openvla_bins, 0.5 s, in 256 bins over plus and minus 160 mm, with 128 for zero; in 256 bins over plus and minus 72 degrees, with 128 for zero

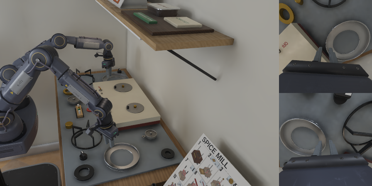R -146 244 1118, 6 80 60, -76 -35 55, 23. L -220 -129 1665, 0 88 48, 35 -45 82, 23. Base. Camera 827, 4 -87 -50

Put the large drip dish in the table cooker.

128 128 129 128 128 128 54 127 157 147 128 128 128 53 128 128 128
